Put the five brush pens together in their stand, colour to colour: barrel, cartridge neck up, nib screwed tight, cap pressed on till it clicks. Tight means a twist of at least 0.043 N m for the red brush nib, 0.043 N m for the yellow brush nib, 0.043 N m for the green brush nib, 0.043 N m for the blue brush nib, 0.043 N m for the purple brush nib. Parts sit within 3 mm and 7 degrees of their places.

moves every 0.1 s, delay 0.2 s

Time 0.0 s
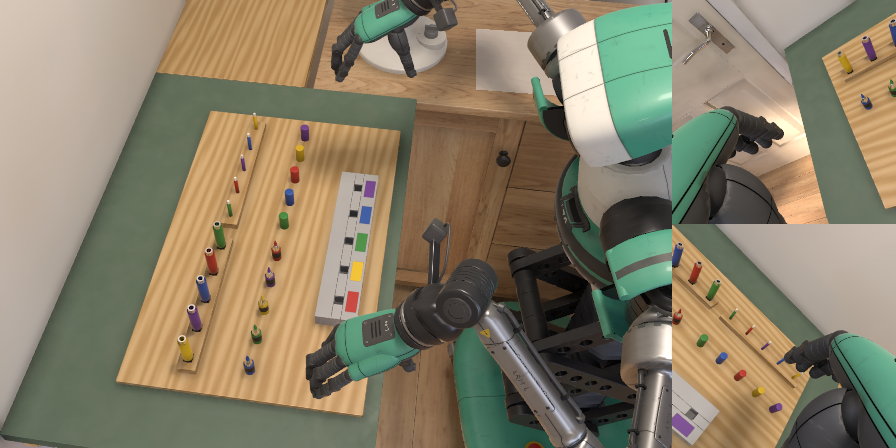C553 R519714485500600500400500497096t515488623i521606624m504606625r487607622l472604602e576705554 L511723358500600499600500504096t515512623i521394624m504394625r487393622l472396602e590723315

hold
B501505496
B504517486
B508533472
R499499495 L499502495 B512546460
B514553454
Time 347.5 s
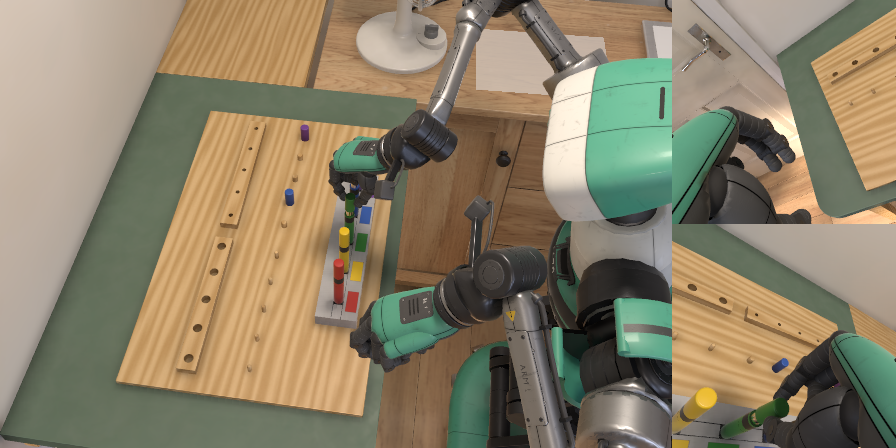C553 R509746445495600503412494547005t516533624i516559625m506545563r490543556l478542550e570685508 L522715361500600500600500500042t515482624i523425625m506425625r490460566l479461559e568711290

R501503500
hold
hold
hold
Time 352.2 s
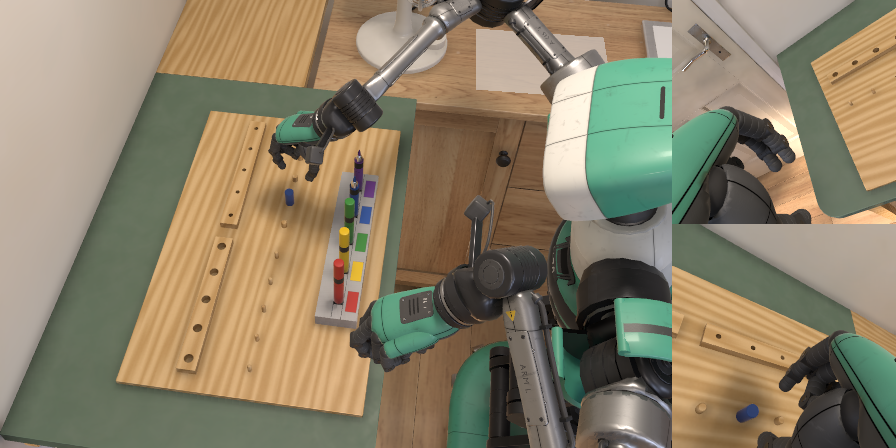C553 R484756469498600502412497547025t515519624i515575625m506544574r490541566l479539559e569697515 L522715361500600500600500500042t515482624i523425625m506425625r490460566l479461559e568711290

R498517501e496504498
R500508500e499500499
Re500500500
hold
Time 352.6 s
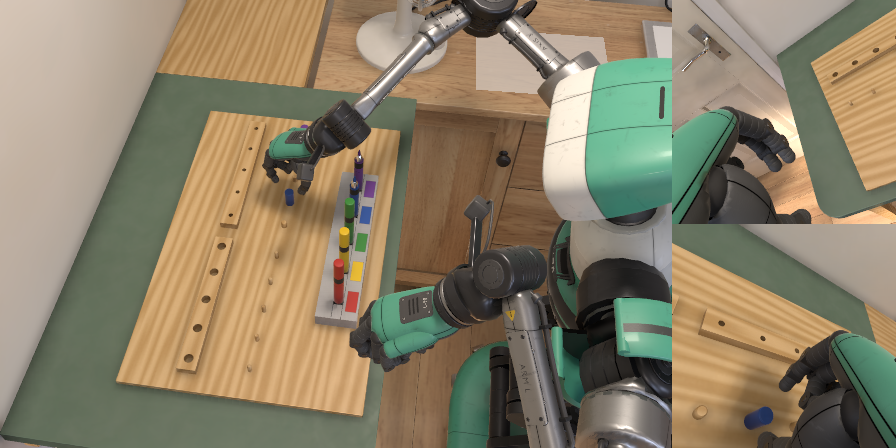C553 R481769472497600502412496547025t515519624i515575625m506544574r490541566l479539559e566701516 L522715361500600500600500500042t515482624i523425625m506425625r490460566l479461559e568711290

hold
R500504501499501500500t500504500i500496500
R500509501t500505500i500495500
R500513501t500505500i500495500
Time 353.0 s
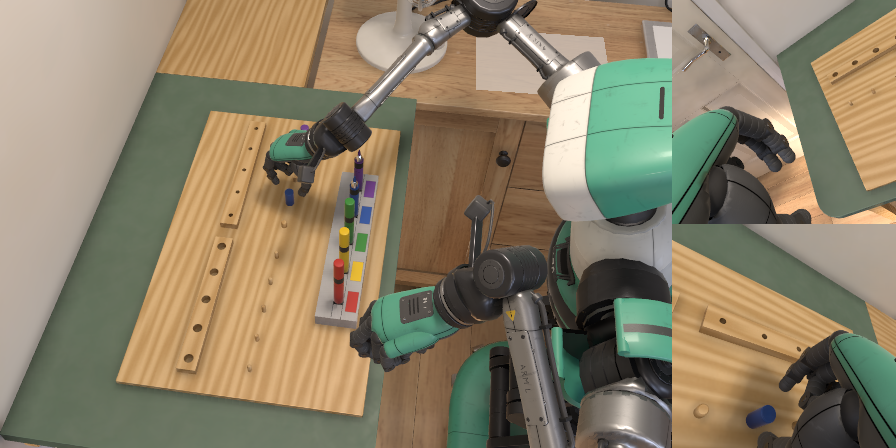C553 R481770472497600502412496547025t515519624i515575625m506544574r490541566l479539559e566701516 L522715361500600500600500500042t515482624i523425625m506425625r490460566l479461559e568711290

R500513501t500504500i500495500
R500510500t500504500i500495500
R500506500t500504500i500495500
R500503500t500504500i500495500
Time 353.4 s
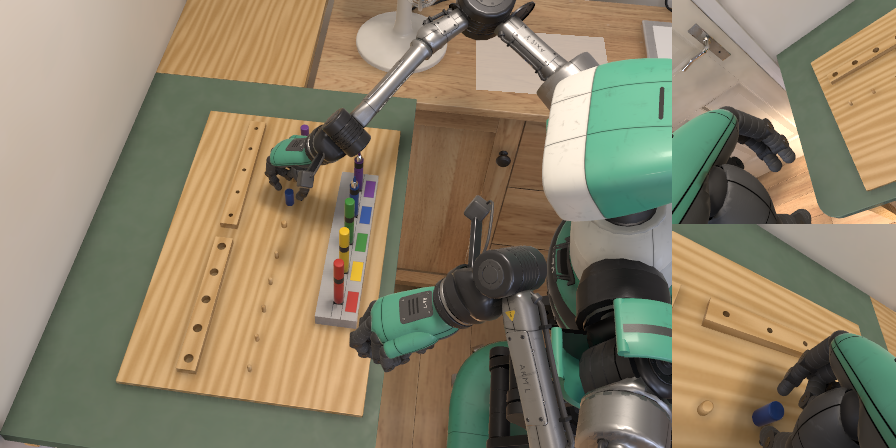C553 R481774473497600502412497548017t515524624i515569626m506544574r490541566l479539559e566703516 L522715361500600500600500500042t515482624i523425625m506425625r490460566l479461559e568711290

Rt500504500i500494500
Rt500504500i500494500
Rt500504500i501494500
Rt500504500i501494500
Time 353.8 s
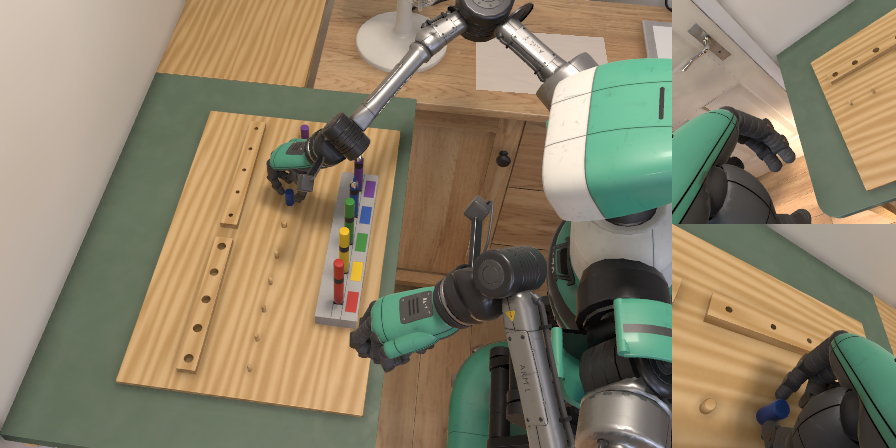C553 R481776473497600502412496548010t515529624i515563626m506544574r490541566l479539559e565704516 L522715361500600500600500500042t515482624i523425625m506425625r490460566l479461559e568711290

Rt500502499i501497499
R501495500t501506498i501493497m500500498r500500499l500500499
R501489500t501511497i502489496m500500497r500500497l500500497
R503478499t501512496i501489496l501500497
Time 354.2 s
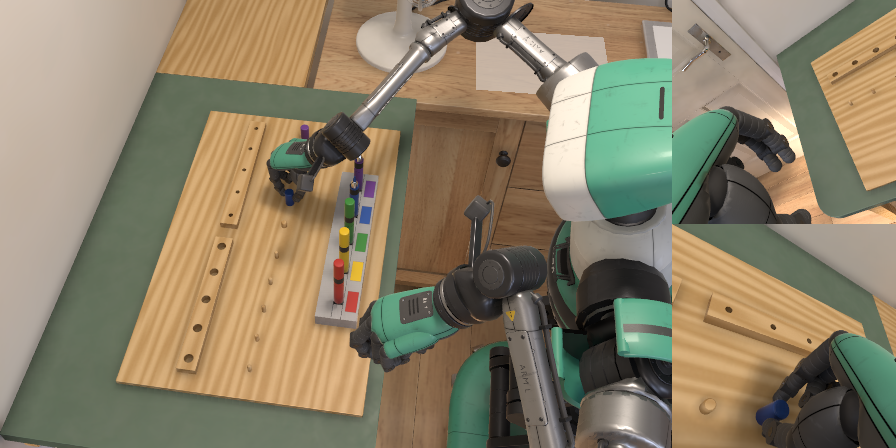C553 R481776473497600502412496548006t515531625i516559626m506544574r490541566l479539559e565704516 L522715361500600500600500500042t515482624i523425625m506425625r490460566l479461559e568711290

R507470497501501500500m500500497r500500497
R515462494501503500500t501512497m500500497r500500497l501501497
R522459490500504499500m500500497e512480500
R529460488500505499500m500500497r500500497e513480500
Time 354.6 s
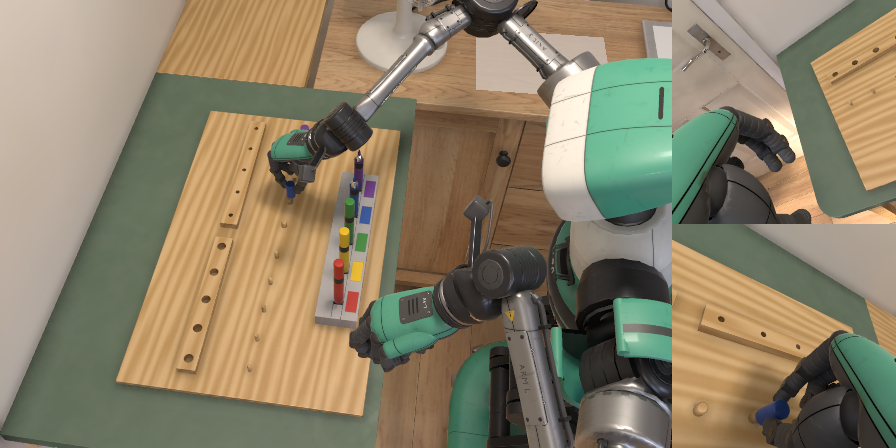C553 R482768472497600502413496548004t515532624i516558625m506544571r490540563l479539556e567701516 L522715361500600500600500500042t515482624i523425625m506425625r490460566l479461559e568711290

R534463486500505500500m500500497r500500497l500500498e514481500
R537466485500506500500
R538469484500506499500m500500497r499501497l500501498
R536475486500506499500
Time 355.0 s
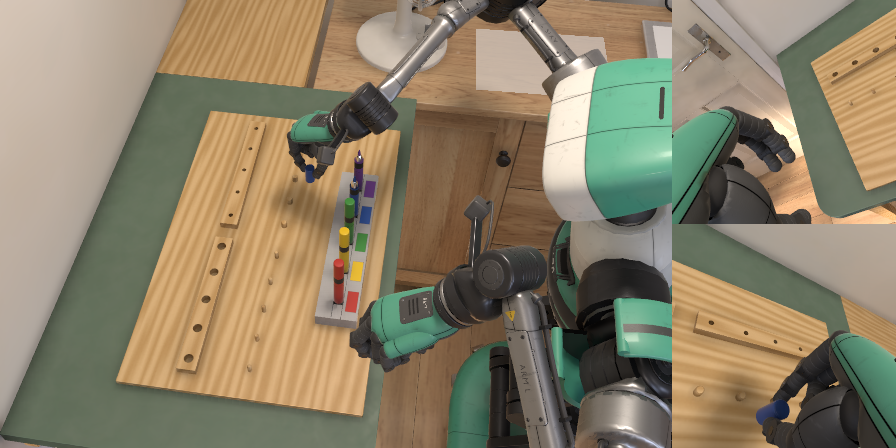C553 R493752468497600502416496554004t515532624i516558625m507544568r491540559l479540554e573694517 L522715361500600500600500500042t515482624i523425625m506425625r490460566l479461559e568711290

R531482487500505499500
R521492491500504499500m500501497r500501499l500501499
R512499495
R505502498
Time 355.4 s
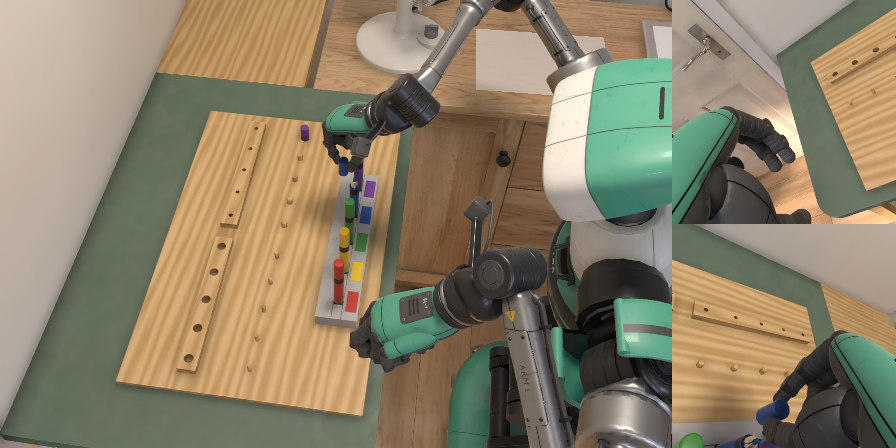C553 R507742462497600502421496561005t515532624i516558625m507544565r490541557l479541552e577688516 L522715361500600500600500500042t515482624i523425625m506425625r490460566l479461559e568711290

hold
hold
R500500500
hold
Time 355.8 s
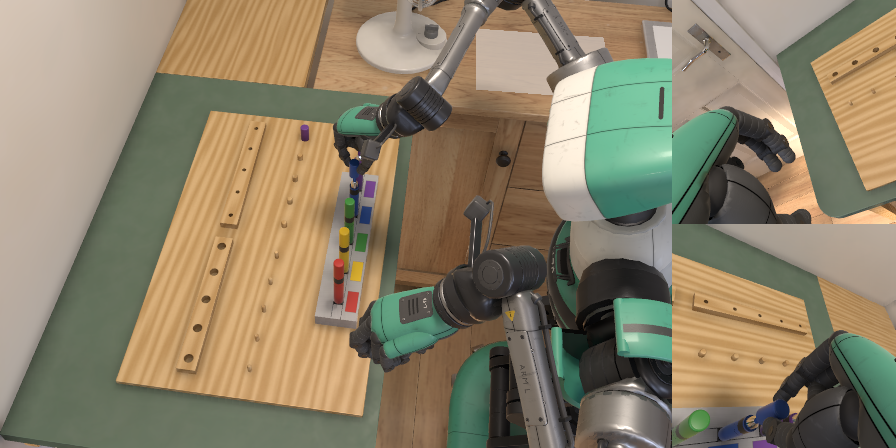C553 R510741460497600502422496562005t515532624i516558625m507545563r490542556l478542551e577688516 L522715361500600500600500500042t515482624i523425625m506425625r490460566l479461559e568711290

R501501501
R501503501500500501500
R501507501
R501511500
R501513500
R500513500e498500498
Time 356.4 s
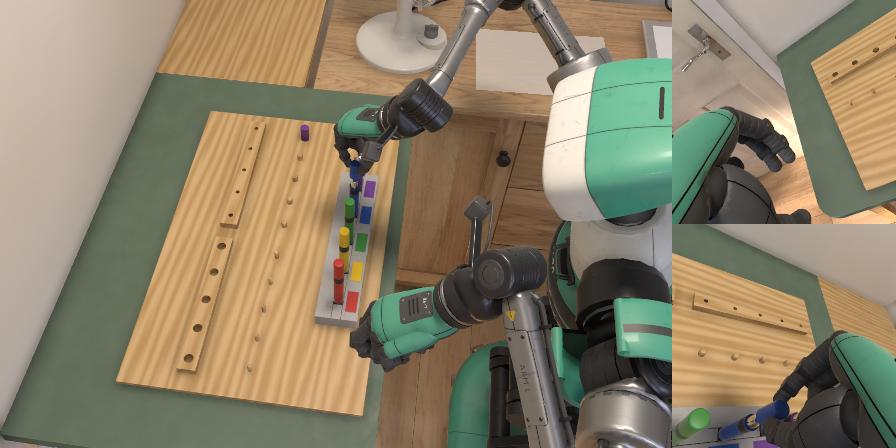C553 R511743461497600502422496562005t515532624i516558625m507545562r490542556l478542551e577688516 L522715361500600500600500500042t515482624i523425625m506425625r490460566l479461559e568711290

R500510500e499499499
R500506500
R500503500
hold
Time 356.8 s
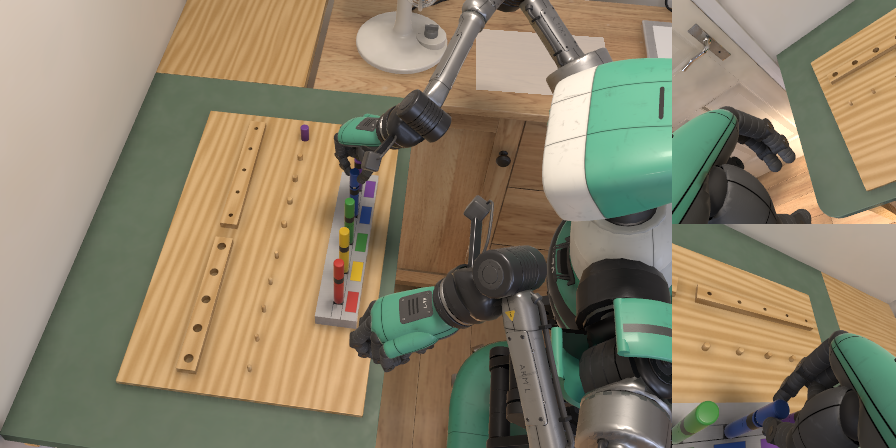C553 R511748461497600502422496562005t515532624i516558625m507545562r490542556l478542551e577689516 L522715361500600500600500500042t515482624i523425625m506425625r490460566l479461559e568711290

R500500500
hold
Rt501509497i501492497r500501499
Rt500503499i500497499r500501500
R500499500t500499500i500501500r500499500
Rt500498500i500501500r500499500
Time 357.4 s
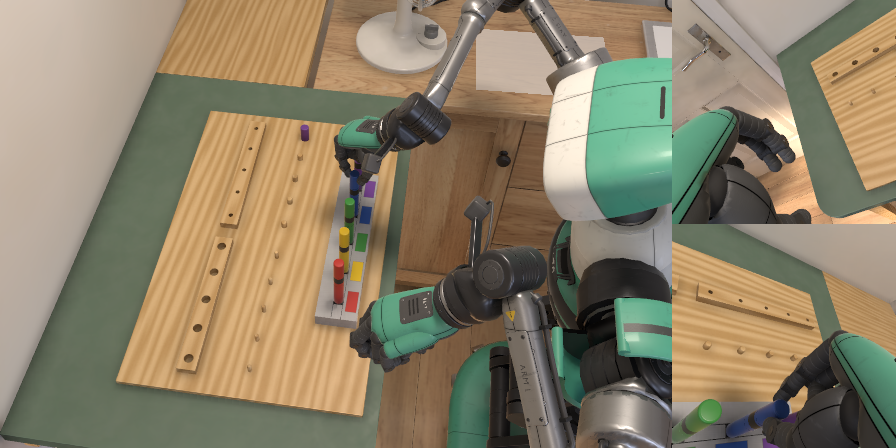C553 R511749461497600502422496562005t515532624i516559625m507545562r490542556l478542551e576689516 L522715361500600500600500500042t515482624i523425625m506425625r490460566l479461559e568711290

Rt500498500i500502500
Rt500498500i500502500
Rt500495500i499507500m500500502r500500502l500499501
Rt500490500i499512500r500499504l501497503
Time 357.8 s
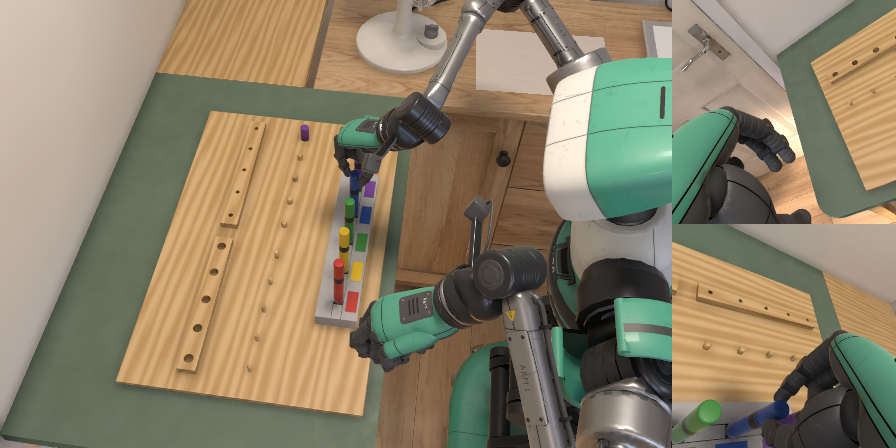C553 R511749461497600502422496562008t515530624i516560625m507545562r490541556l478542551e576689516 L522715361500600500600500500042t515482624i523425625m506425625r490460566l479461559e568711290

R501500499t500486500i500516500m500499507r499501505l500498505
R502501495501500501500t500490500m500497506r500499506
R504504491i500506500m500499508l500500502
R504508489502500502500r500498503l500501503
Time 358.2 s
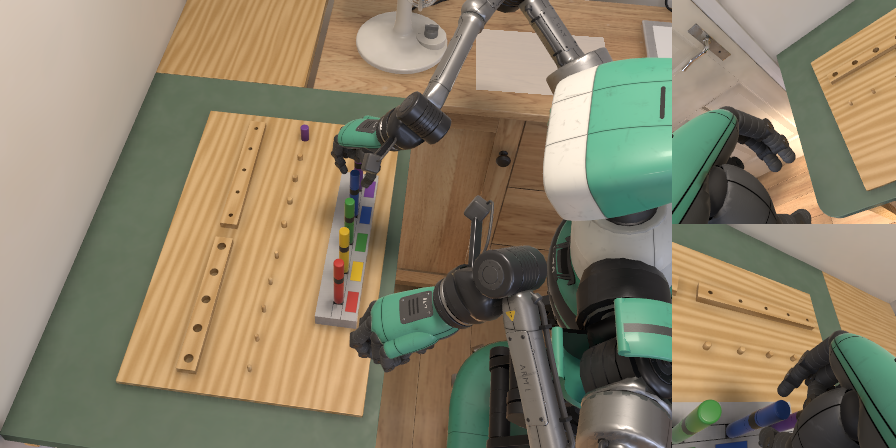C553 R511749461497600502422496562023t515521624i515572626m507545565r490541560l479539554e576689516 L522715361500600500600500500042t515482624i523425625m506425625r490460566l479461559e568711290

R504510490502500502500m499501504r500500502
R502509494r500500502
R501508498l500500501
R500508500r500500501
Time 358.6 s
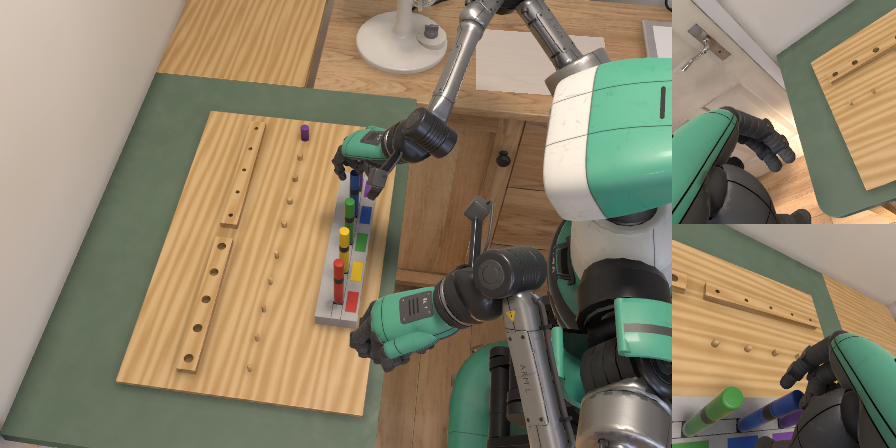C553 R512751457494600505422492562031t515515624i515578626m507544573r490540564l478540558e573688513 L522715361500600500600500500042t515482624i523425625m506425625r490460566l479461559e568711290

R500510501
R501514501l501499501
R501517501
R502516502m501500503
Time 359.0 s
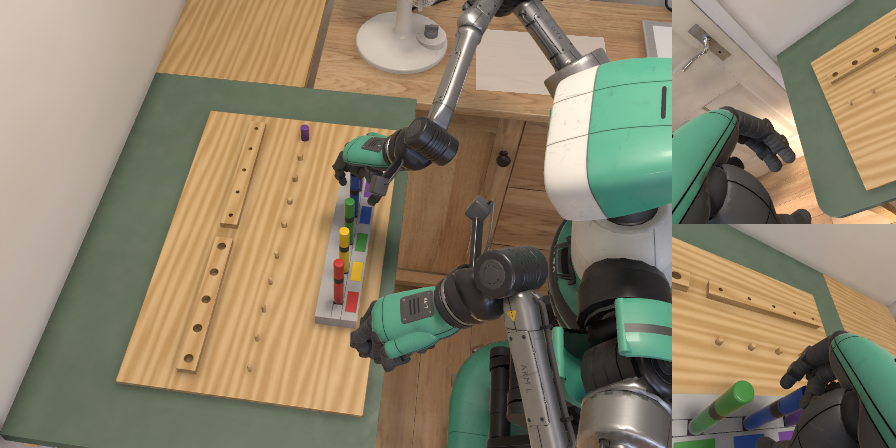C553 R512754456493600505422491562031t515515624i515578626m506544572r490540566l478540558e572689513 L523715361500600500600500500042t515482624i523425625m506425625r490460566l479461559e569711290

R503516503
hold
Rm500500504
Rm500500505
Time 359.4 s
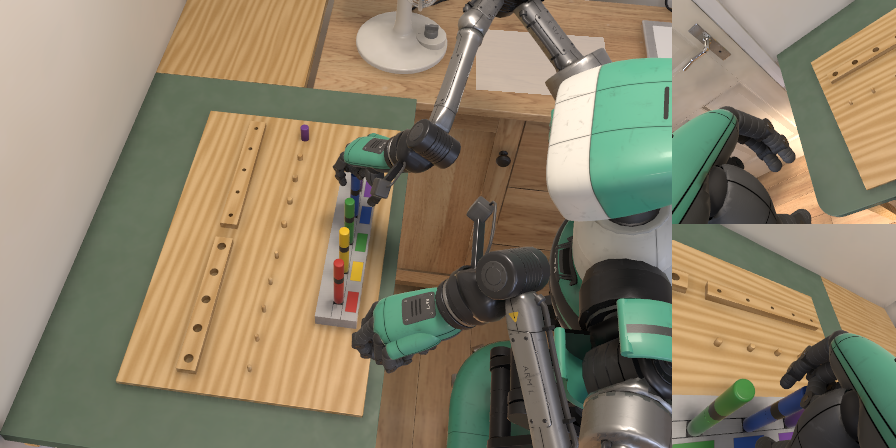C553 R512754456491599507422489562031t515515624i515578626m507544571r490540566l479539559e572689513 L523715361500600500600500500042t515482624i523425625m506425625r490460566l479461559e569711290

hold
R502515501t500503500i500497500m499499505
R501510501m499499503
R501502501t500508499i501492499m500499501r500500498l500500499
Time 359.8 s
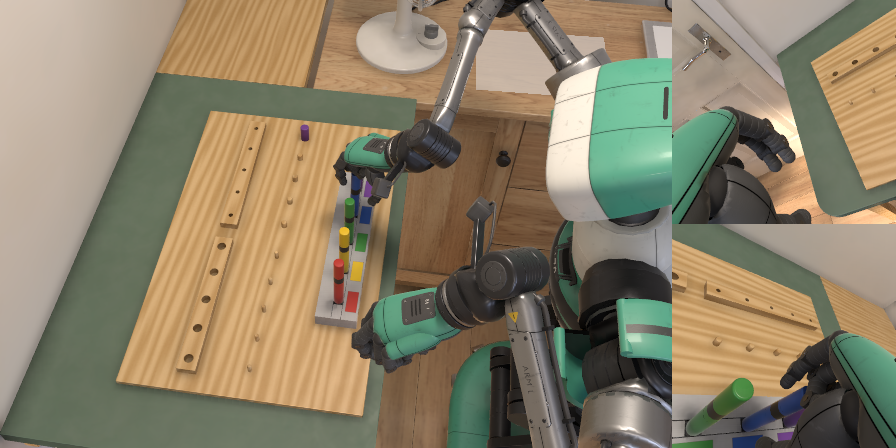C553 R512754457491599507422489562031t515515624i515578626m507544571r490540566l479539559e572689513 L523715361500600500600500500042t515482624i523425625m506425625r490460566l479461559e569711290

R501487501t500512498i501488498m500500497r500500497l500500497
R500472502t500512498i501488498m500500497l501500497
R499466504t500497501i499504501m500500502r500500502l500500501e514489503
R497472510499498500500m500500502r500500502l500500502e514495506
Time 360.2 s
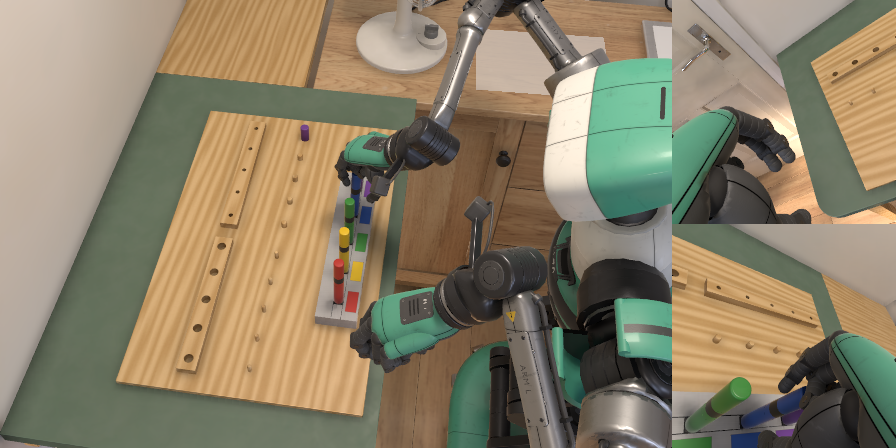C553 R513753457494600506422491562020t515522624i516570625m506544572r490540564l479539558e573689513 L522716361500600500600500500042t515482624i523425625m506425625r490460566l479461559e568711290

R490484524500496499500m500500502e516506516
R482493538500494499500t500496500i500503500m500500502r500500501l500500501e519516524
R478503548499492499500e522523528
R477508552499491499500e523525527
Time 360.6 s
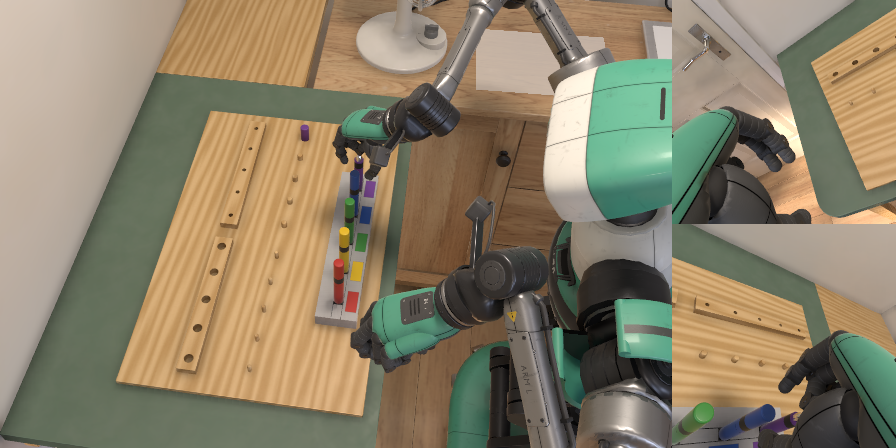C553 R511741461494600505420492560023t515521624i515573626m506544572r490540565l479539559e579687517 L522715361500600500600500500042t515482624i523425625m506425625r490460566l479461559e568711290

R477513553500491499500e522525524
R477516552500491500500e519526520
R477520551500491500500e516524516
R478523551500491500500
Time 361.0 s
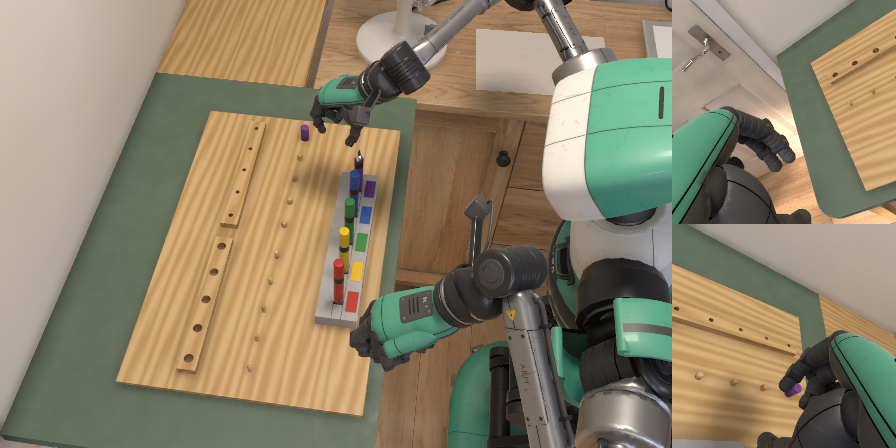C553 R502744482496600503413495550025t515519624i515574625m506543574r490540566l479539559e587697527 L522715361500600500600500500042t515482624i523425625m506425625r490460566l479461559e568711290

R479527548500491500500
R480531544499492500500
R483535536499494500500
R488536526500496500500
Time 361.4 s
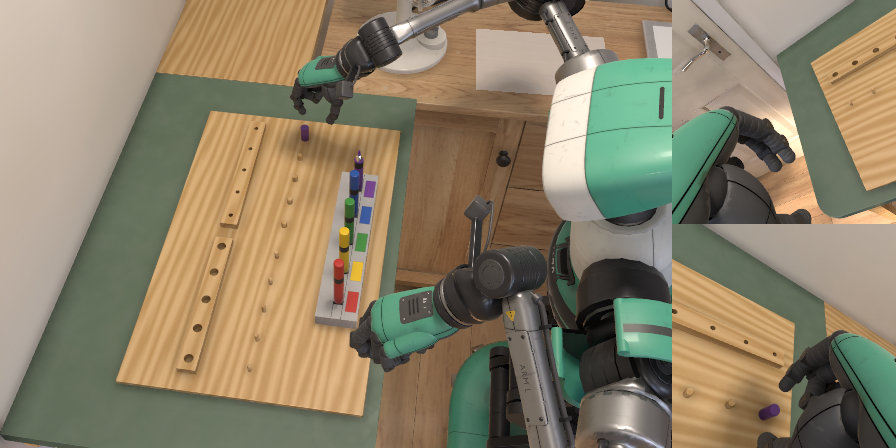C553 R493753502497600502408496538025t515519624i515574625m506543574r490540566l479539559e593706533 L522715361500600500600500500042t515482624i523425625m506425625r490460566l479461559e568711290

R493530514
R497520505500499501500
R500510500
hold
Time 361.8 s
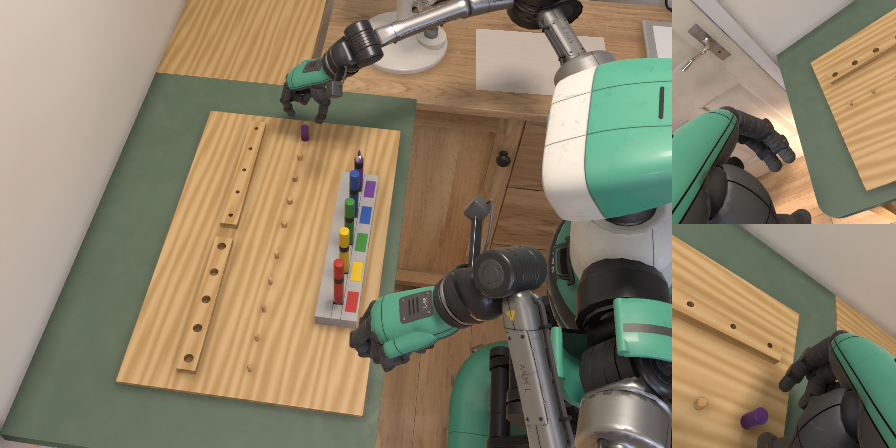C553 R488767514498600501405497532025t515519624i515574625m506543574r490540566l479539559e593712534 L522715361500600500600500500042t515482624i523425625m506425625r490460566l479461559e568711290

hold
hold
R499504500t500505500i500495500
R498509501
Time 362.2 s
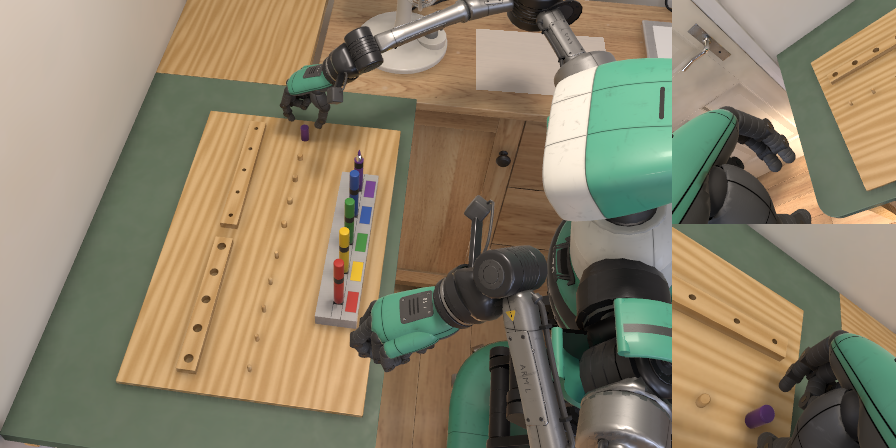C553 R488770514497600501405496532025t515519624i515574625m506543574r490540566l479539559e593713534 L522715361500600500600500500042t515482624i523425625m506425625r490460566l479461559e568711290

R499513501t500505500i500495500
R500513500t500504500i500495500
R500511500t500504500i500495500
R500507500i500495500
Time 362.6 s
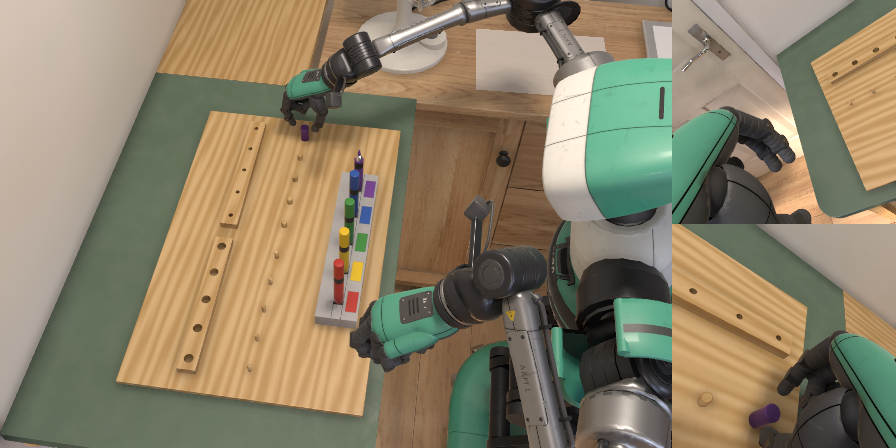C553 R487773514497600501405497532018t515524624i515570625m506543574r490540566l479539559e592713534 L522715361500600500600500500042t515482624i523425625m506425625r490460566l479461559e568711290

R500504500t500504500i500495500
Rt500504500i500495500
Rt500504500i500494500
Rt500504500i501494500
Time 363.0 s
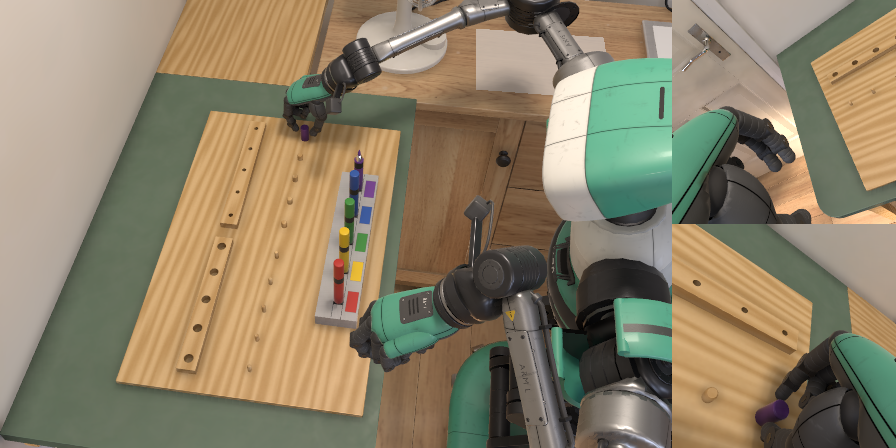C553 R487776514497600501405497532011t515528624i515564626m506543574r490540566l479539559e592714534 L522715361500600500600500500042t515482624i523425625m506425625r490460566l479461559e568711290

Rt500504500i501494500
R500499500t500501500i500497499
R500495500t501505498i501494497m500500499r500501499l500500499
R501489499t501510497i501490496m500500497r500500497l501500497
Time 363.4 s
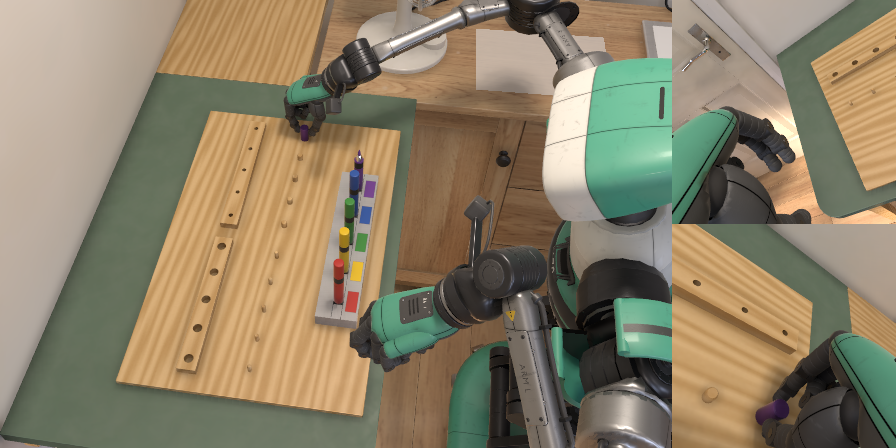C553 R487776514497600501405496532006t515530625i516559626m506543574r490540566l479539559e592714534 L522715361500600500600500500042t515482624i523425625m506425625r490460566l479461559e568711290

R503478496t501512496i502490496
R506470492500501500500m500500497r500500497
R511464483500502500500m500500497r500500497l501501497
R517463475500503500500m500500497
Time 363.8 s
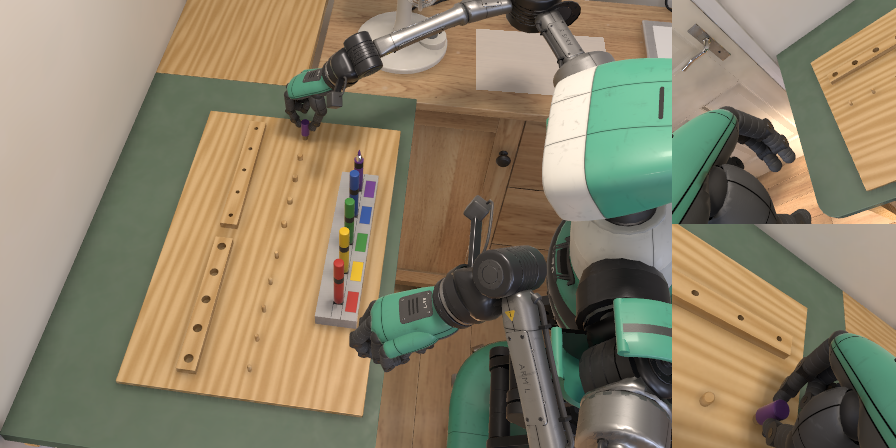C553 R488770513497600501405496532005t515531624i516558625m506544571r490540563l479539557e592713534 L522715361500600500600500500042t515482624i523425625m506425625r490460566l479461559e568711290

R521464469500504500500i501490497m500500497r500500497
R524468466500505499500m500500497r500500497l500500498
R525472463500505499500
R526474461500505499500m500500497r499501497l500500498
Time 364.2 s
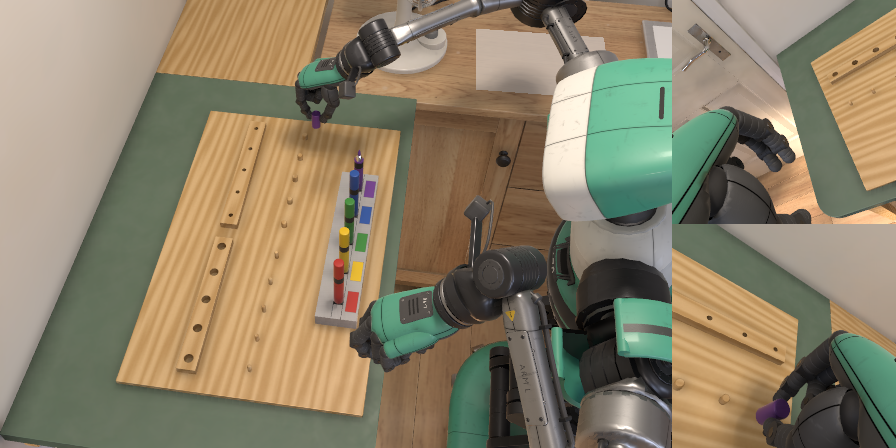C553 R495756503496600501407496536005t515532624i516558625m507544568r491540560l479540554e595710534 L522715361500600500600500500042t515482624i523425625m506425625r490460566l479461559e568711290

R527476461500505499500
R526478461500505499500
R524483464500504499500m500501498r500501499l500501499e492481491
R521488469500504499500
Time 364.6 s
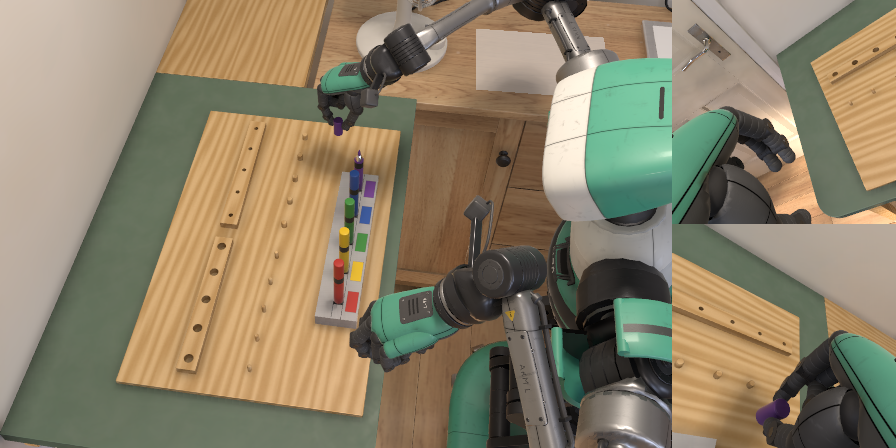C553 R505745487496600502410496543005t515532624i516558625m507544565r490541557l479540552e594706533 L522715361500600500600500500042t515482624i523425625m506425625r490460566l479461559e568711290

R514495479
R508500488t502510497m500500499r500501499l500501499
hold
R501501499
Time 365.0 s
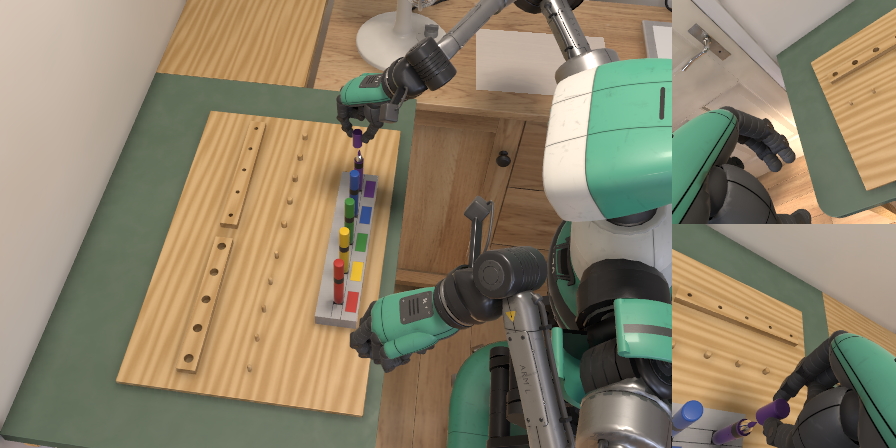C553 R512741476497600502412496547005t515532624i516558625m507545563r490541557l479541551e591699530 L522715361500600500600500500042t515482624i523425625m506425625r490460566l479461559e568711290

hold
hold
R501502501500501501500
R502505501500501503500
R502509501
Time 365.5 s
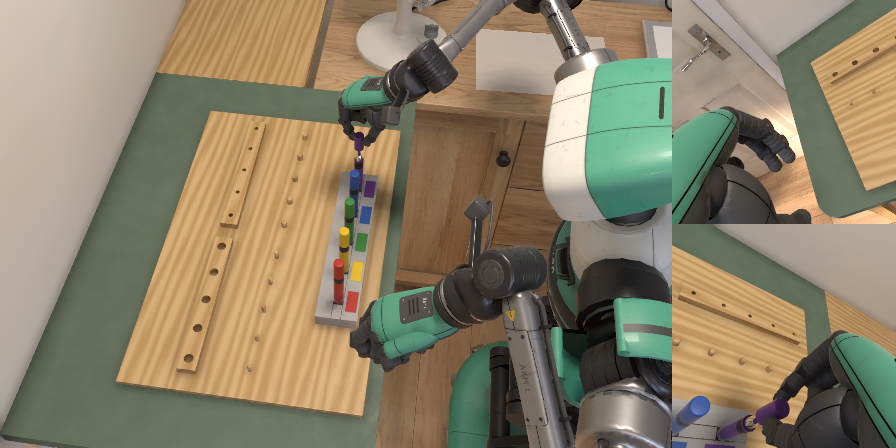C553 R513742476497600502412497547005t516532624i516558625m507545563r490542556l478542550e591699530 L522715361500600500600500500042t515482624i523425625m506425625r490460566l479461559e568711290

R501512501
R500513500
R500513500
R500510500
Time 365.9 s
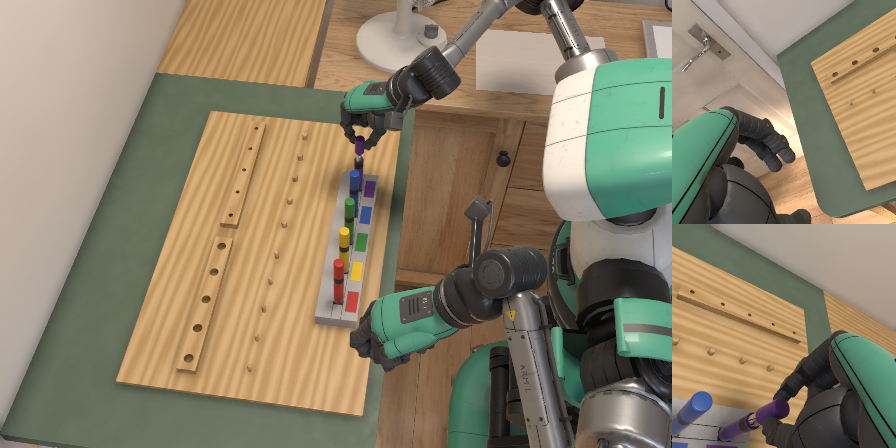C553 R513745476495600502412494548005t516532624i516558625m507545563r490542556l478542550e592701531 L522715361500600500600500500042t515482624i523425625m506425625r490460566l479461559e568711290

R500507500
hold
hold
hold
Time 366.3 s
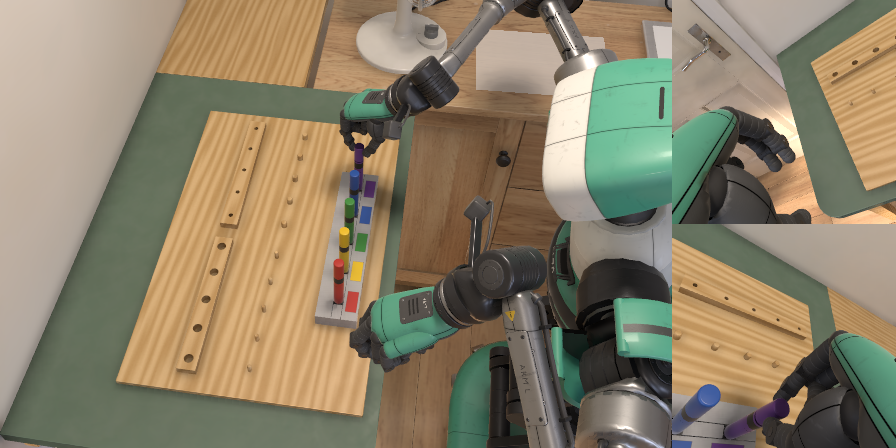C553 R513749476495600502412494548005t516532624i516558625m507545563r490542556l478542550e591702531 L522715361500600500600500500042t515482624i523425625m506425625r490460566l479461559e568711290

Rt500505499i501494498
Rt500501500i500499500
Rt500499500i500501500
Rt500499500i500502500
Rt500498500i500502500
Rt500497500i499503500
R500499500t500491500i499511500m500499504r500500503l500499503
Rt500486501i500516500r500499503
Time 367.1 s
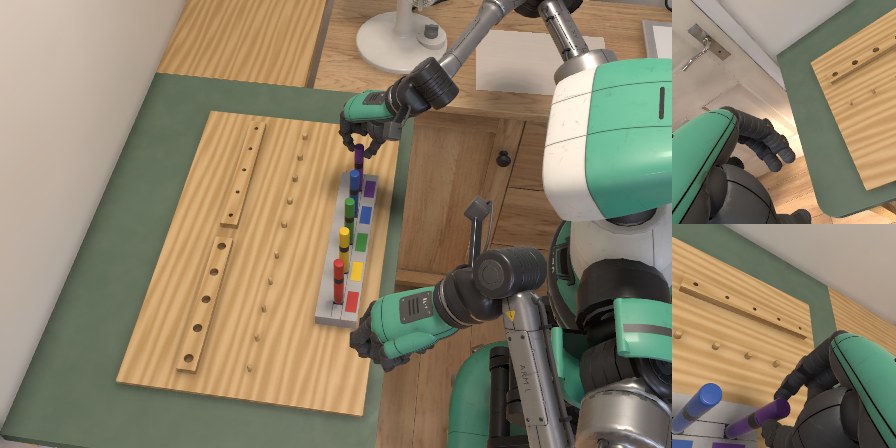C553 R513749476495600502412494548009t516529624i516561626m507545563r490542556l478542550e591703531 L522715361500600500600500500042t515482624i523425625m506425625r490460566l479461559e568711290

R503501495501500500500i500514500m500499508r500498507l501498506
R505504490501500501500t500493500m500499507l500499503
R506507488501500501500i500503500m499500506
R504508491501500501500m499500504r500500502l500500502
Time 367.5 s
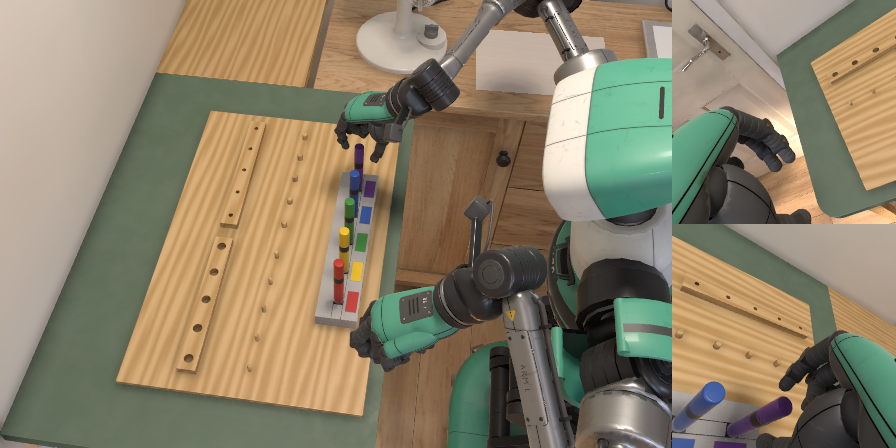C553 R514750475494600503412494548028t515517625i515576626m507543569r490540561l478540555e591702531 L522715361500600500600500500042t515482624i523425625m506425625r490460566l479461559e568711290

R503508495r500500502
R501507498m500500501r500500502
R500508500r500500502l500500502
R500510500e499499499
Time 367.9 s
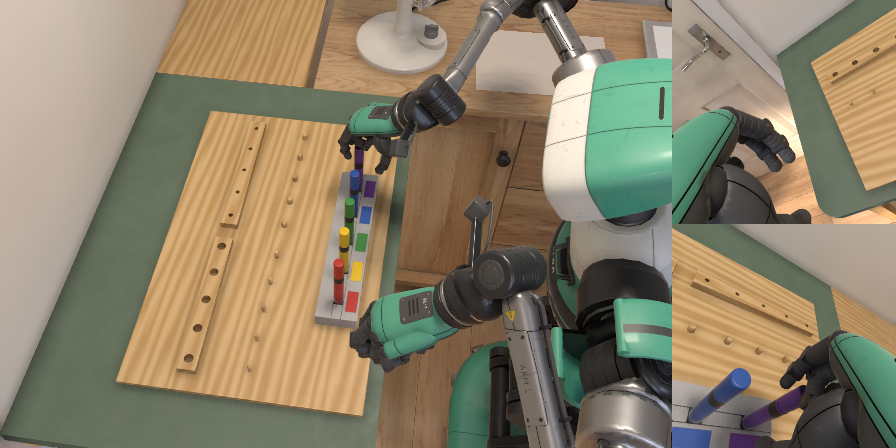C553 R515753472493600504412492548030t515516624i515578626m506543574r490540564l478540557e588702530 L522715361500600500600500500042t515482624i523425625m506425625r490460566l479461559e568711290

R501514500
R501517500m500500503l501499501
R501517502m500501504
R502517503
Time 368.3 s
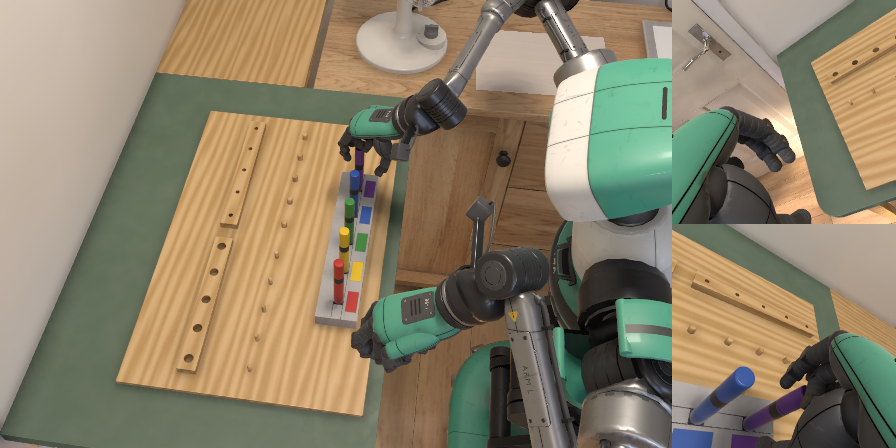C553 R515754472491599505413490548030t515515624i515578626m506543571r490540566l478540559e588701529 L523715361500600500600500500042t515482624i523425625m506425625r490460566l479461559e568711290

hold
R502516502
Rm500500505
hold
Rt500497500i500503500
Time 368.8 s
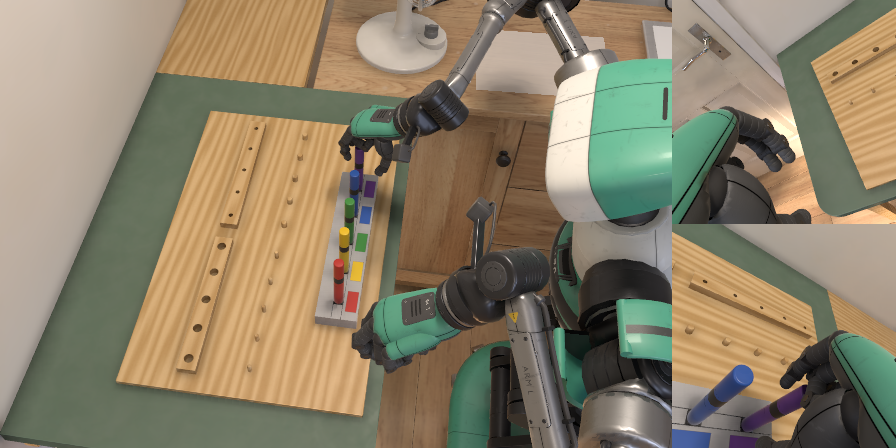C553 R515754472490599506413489547031t515515624i515578626m506544571r490540566l479539560e588702530 L523715361500600500600500500042t515482624i523425625m506425625r490460566l479461559e568711290

R501511501t500492500i500508500m500500506
R501504501t500487500i500513500m500499506
R501491501t500483500i500517500m500499506
R500476501t500482500i500517499m500499506
R500458501499499499500t500484499i500515498m500500502
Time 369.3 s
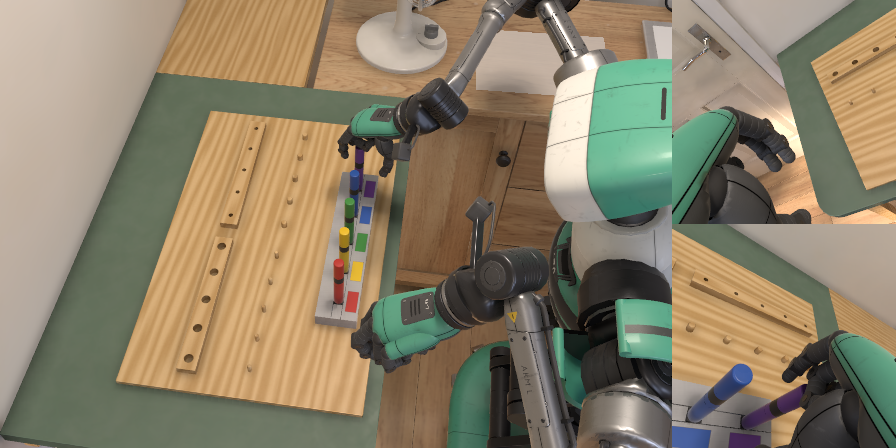C553 R516754472492600505412491547045t515506624i515588626m506544574r490540566l479539560e588702530 L522715361500600500600500500042t515482624i523425625m506425625r490460566l479461559e568711290

R502448500499497499500m500500498
R504446499499494498500m500500496e510485497
R504448499499491497500e507490498
R504453499499489496500e503495499
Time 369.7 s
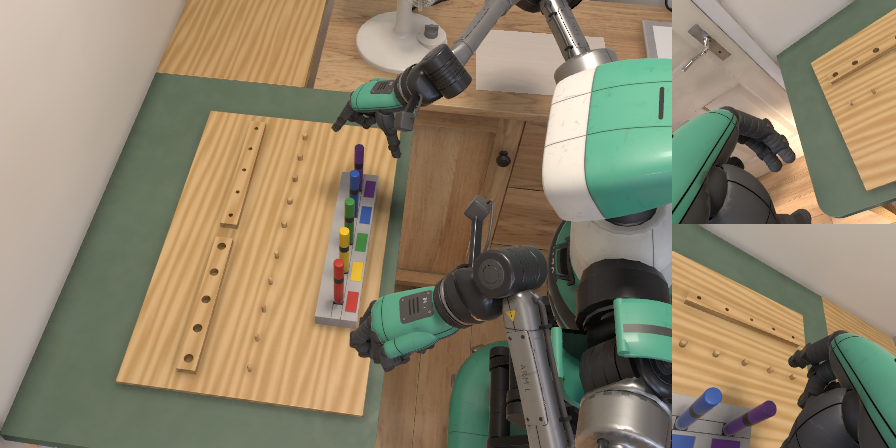C553 R516737472494600503411493545071t515488623i515604624m506543577r490540566l479539560e591698529 L522715361500600500600500500042t515482624i523425625m506425625r490460566l479461559e568711290

R504461500498488496500
R503473500498491497500
R503485500499494498500
R501494500
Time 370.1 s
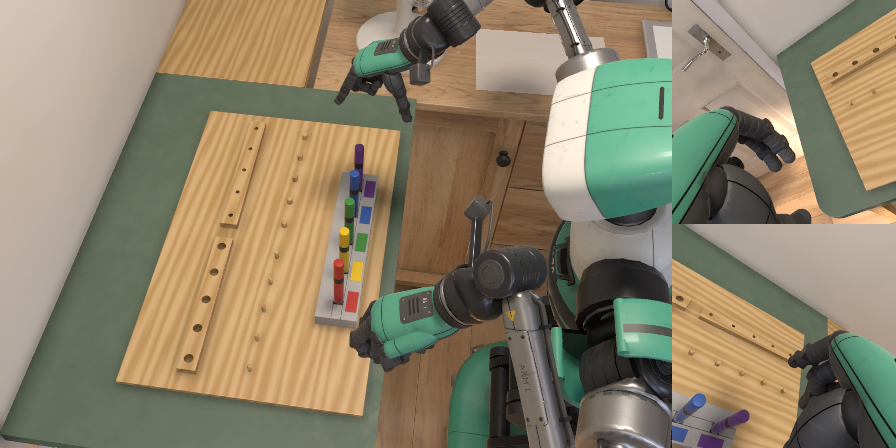C553 R518719472499600501405499531071t515488623i515604624m506543574r490540566l479539560e593695529 L522715361500600500600500500042t515482624i523425625m506425625r490460566l479461559e568711290

R500498500
hold
hold
hold
hold
